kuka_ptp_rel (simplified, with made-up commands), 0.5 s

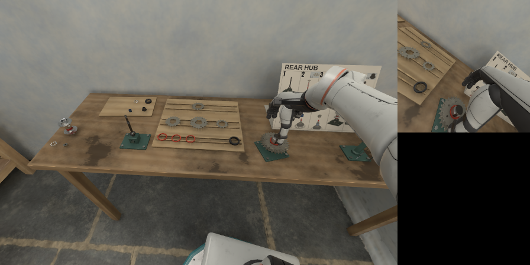R joints 7 -12 119 7 43 -39, 559 5 134, 1 1 -100, 98 19 2, 117, tips 22 -3 177, 33 133 178, 9 137 178, -14 57 94, -30 55 85. Torso joints 357. Base. Camera 18 176 604, 67 17 -72, 25 -97 0

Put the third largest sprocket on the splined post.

PTP_REL {A1 -16.27, A2 4.81, A3 -2.54, A4 -15.17, A5 -5.66, A6 28.06}
GRIP(93.7)
SET_thumb({thumb_x 0.1, thumb_y 9.1, thumb_z 0.1})
SET_index({index_x -0.1, index_y -5.2, index_z -0.1})
SET_middle({middle_x -0.1, middle_y -10.0, middle_z -0.2})
